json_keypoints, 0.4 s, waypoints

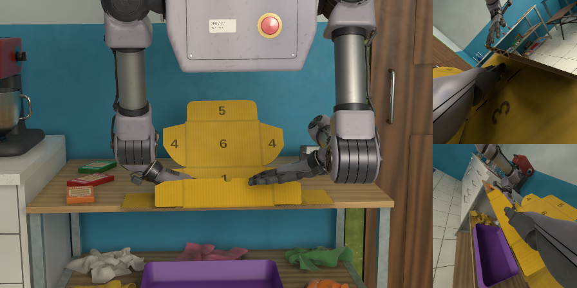R 304 -130 844, 17 22 -96, 57 77 28, 28, tips 55 104 74, 30 141 100, 5 153 102, -20 144 97, -44 122 85. L 445 113 782, 7 -28 -96, 9 96 -27, 30, tips 55 -104 74, 30 -143 97, 5 -153 102, -20 -143 100, -44 -122 85. Base. Camera -1346 89 1309, 98 -3 -18, -3 -100 -1
{"right": {"points": [283.8, -156.6, 958.8, 290.3, -148.1, 836.9, 317.8, -111.1, 850.4], "thumb": [55.4, 103.8, 74.2], "index": [30.0, 140.7, 100.4], "middle": [5.0, 153.1, 101.9], "ring": [-20.1, 144.5, 97.4], "little": [-44.3, 122.0, 85.2]}, "left": {"points": [436.9, 146.6, 896.7, 447.6, 137.2, 775.0, 443.1, 89.7, 788.4], "thumb": [55.5, -103.8, 74.2], "index": [30.3, -143.3, 96.7], "middle": [5.0, -153.4, 102.0], "ring": [-19.9, -142.9, 100.0], "little": [-44.3, -121.9, 85.0]}, "base": [0.0, 0.0, 0.000]}

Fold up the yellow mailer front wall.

{"right": {"points": [228.9, -190.4, 990.4, 221.1, -184.4, 868.3, 249.6, -145.6, 878.3], "thumb": [55.3, 103.6, 74.6], "index": [30.0, 143.7, 97.4], "middle": [5.0, 153.0, 101.9], "ring": [-20.0, 144.1, 97.4], "little": [-44.7, 122.0, 85.2]}, "left": {"points": [432.2, 144.5, 888.4, 441.9, 135.0, 767.9, 438.6, 101.4, 775.2], "thumb": [55.3, -103.7, 74.6], "index": [29.4, -132.7, 107.0], "middle": [5.0, -139.9, 115.1], "ring": [-19.9, -144.9, 95.0], "little": [-44.0, -122.1, 84.9]}, "base": [-0.1, 0.2, 0.000]}
